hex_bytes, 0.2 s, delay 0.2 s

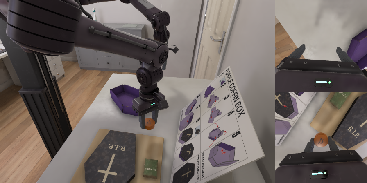R 35 440 464, 0 100 0, -86 0 -51, 46. L 120 414 872, -1 100 0, -60 0 -80, 110. Base. Camera 1320, -1 54 84, 100 2 0

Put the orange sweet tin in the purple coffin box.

5906FC8037FA806759A6E800800800800800800000800800800
